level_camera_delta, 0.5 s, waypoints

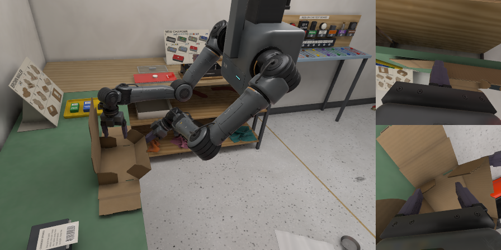R -310 728 958, 4 100 2, 100 -4 -6, 82. L -174 779 990, -73 67 -10, 14 0 -99, 0. Base. Camera 1632, 3 56 83, 100 -5 0

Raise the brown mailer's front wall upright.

R509515503502500494499 L496486499500500500500 B500500500
